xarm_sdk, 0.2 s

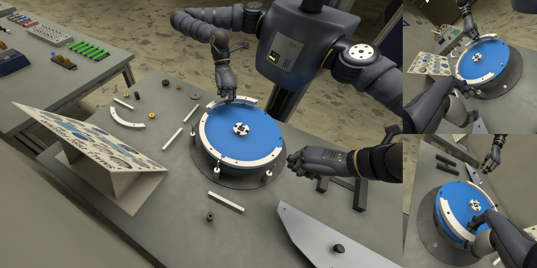R 367 -39 126, 0 0 -100, 35 93 0, 14, tips 15 33 124, 23 62 125, 7 62 125, -10 42 56, -22 42 51. L 441 350 173, 0 0 -100, -26 97 0, 32, tips 15 -23 124, 24 -70 125, 6 -70 125, -10 -40 66, -22 -40 59. Base. Camera 812 346 641, -38 -47 -80, -79 61 1
right.set_servo_cartesian([367.5, -38.6, 126.4, -180.0, 0.1, 159.2])
right.set_gripper_position(126)
right.move_thumb(15.2, 32.9, 123.8)
right.move_index(23.1, 62.0, 125.1)
right.move_middle(7.2, 62.2, 124.7)
right.move_ring(-10.0, 42.2, 56.2)
right.move_little(-21.8, 41.8, 50.8)
left.set_servo_cartesian([440.6, 350.4, 172.5, -179.9, -0.1, -165.1])
left.set_gripper_position(280)
left.move_thumb(14.8, -23.3, 124.0)
left.move_index(24.0, -69.8, 125.0)
left.move_middle(6.3, -70.1, 125.1)
left.move_ring(-9.8, -40.4, 66.2)
left.move_little(-21.7, -39.5, 59.3)
base.move(0.0, 0.0, 0.0)

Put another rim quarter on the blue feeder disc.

right.set_servo_cartesian([366.9, -40.2, 123.6, -181.0, -0.5, 159.7])
right.set_gripper_position(1)
right.move_thumb(17.9, 55.0, 115.4)
right.move_index(22.1, 49.2, 120.1)
right.move_middle(6.1, 50.6, 119.7)
right.move_ring(-10.5, 41.6, 56.9)
right.move_little(-21.2, 41.0, 51.4)
left.set_servo_cartesian([440.5, 350.3, 172.6, -179.9, -0.1, -165.1])
left.set_gripper_position(281)
left.move_thumb(15.0, -23.9, 124.0)
left.move_index(23.9, -69.2, 125.0)
left.move_middle(6.2, -69.5, 124.5)
left.move_ring(-9.8, -40.4, 66.3)
left.move_little(-21.5, -39.5, 59.3)
